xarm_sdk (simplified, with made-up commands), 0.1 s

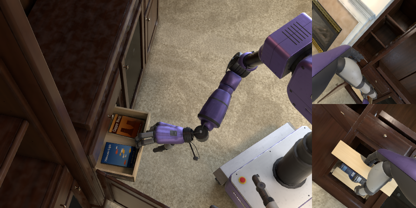R 675 -567 7, 54 -35 -76, 63 -43 64, 108, tips 26 13 218, 41 146 219, 11 150 219, -17 70 116, -37 69 105. L 654 10 656, 2 -98 -17, -100 -2 4, 168, tips 26 18 216, 37 -182 218, 7 -183 219, -22 -184 213, -49 -181 180. Camera 1098 128 1872, -29 -42 -86, -84 54 1
right.set_servo_cartesian([675.0, -566.7, 6.6, 139.8, -0.5, 56.4])
right.set_gripper_position(549)
right.move_thumb(25.9, 13.4, 217.9)
right.move_index(41.3, 146.1, 219.2)
right.move_middle(10.6, 150.0, 219.0)
right.move_ring(-17.2, 70.1, 115.7)
right.move_little(-37.3, 68.6, 104.6)
left.set_servo_cartesian([654.1, 10.2, 656.5, 165.5, -79.7, -74.3])
left.set_gripper_position(850)
left.move_thumb(26.3, 18.5, 216.2)
left.move_index(36.8, -182.3, 218.3)
left.move_middle(7.0, -182.9, 219.3)
left.move_ring(-21.9, -183.9, 212.8)
left.move_little(-49.1, -180.8, 180.0)

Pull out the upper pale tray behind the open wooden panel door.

right.set_servo_cartesian([638.6, -529.4, 3.7, 140.0, -0.1, 56.7])
right.set_gripper_position(544)
right.move_thumb(25.8, 13.3, 217.8)
right.move_index(41.3, 144.6, 219.3)
right.move_middle(10.7, 149.8, 219.0)
right.move_ring(-17.3, 69.5, 115.0)
right.move_little(-36.9, 68.6, 104.5)
left.set_servo_cartesian([653.9, 10.4, 656.4, 165.8, -79.6, -74.5])
left.move_thumb(26.2, 18.5, 216.2)
left.move_ring(-22.0, -183.9, 212.8)
